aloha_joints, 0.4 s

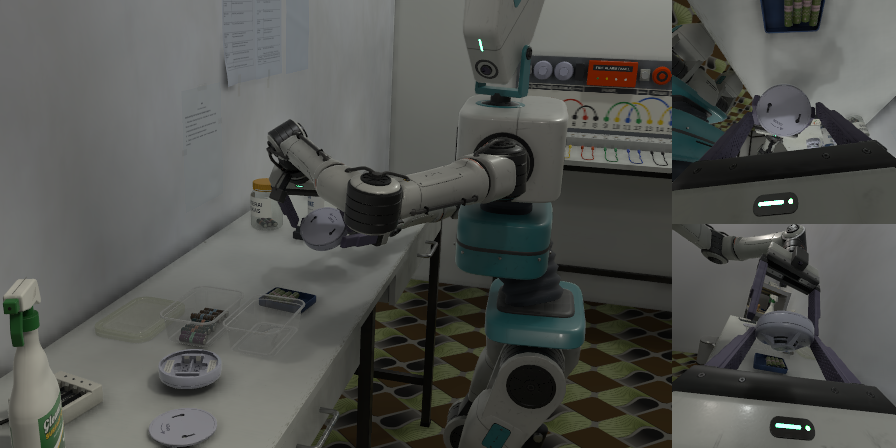R joints 27 33 -63 112 -3 6 -148, 414 107 123, 36 92 15, 91 -38 17, 102. L joints 86 57 -77 106 119 -76 -48, 417 127 151, -10 -59 -80, 99 -11 -5, 116. Torso joints 368. Base. Camera 0 1657 648, 23 -92 -30, -97 -25 2
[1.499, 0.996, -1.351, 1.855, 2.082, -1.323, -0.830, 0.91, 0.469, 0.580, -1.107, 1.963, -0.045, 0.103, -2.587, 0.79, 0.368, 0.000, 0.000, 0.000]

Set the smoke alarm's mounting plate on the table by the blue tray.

[1.498, 0.996, -1.351, 1.853, 2.081, -1.323, -0.833, 0.69, 0.468, 0.579, -1.106, 1.962, -0.045, 0.105, -2.588, 0.72, 0.368, 0.000, 0.000, 0.000]
